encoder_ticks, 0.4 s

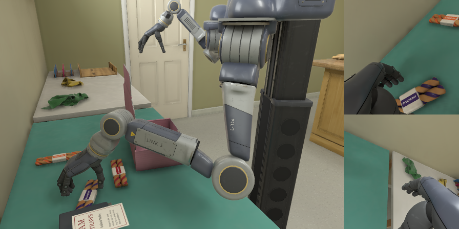R joints 91 76 -45 100 81 -99 -1, 383 -470 356, 0 0 -100, 100 0 0, 96, tips 15 -12 123, 21 106 124, 4 106 125, -13 107 122, -28 104 102. L joints 66 24 -74 100 16 -69 22, 503 231 48, 1 -9 -100, -99 -11 0, 68, tips 15 -5 124, 21 -87 126, 4 -89 126, -12 -90 122, -28 -92 108. Torso joints 592. Base. Camera 226 802 485, 4 -94 -35, -100 -4 0
3086,2915,1534,3180,2970,926,2035,96,15,-12,123,21,106,124,4,106,125,-13,107,122,-28,104,102,2800,2319,1207,3183,2225,1265,2295,68,15,-5,124,21,-87,126,4,-89,126,-12,-90,122,-28,-92,108,592,0,0,2048

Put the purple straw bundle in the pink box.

3086,2915,1534,3180,2970,926,2035,96,15,-12,123,21,106,124,4,106,125,-13,107,122,-28,104,102,2824,2282,1191,3142,2202,1318,2269,56,15,-11,124,21,-81,126,4,-80,126,-12,-82,122,-28,-83,109,592,0,0,2048
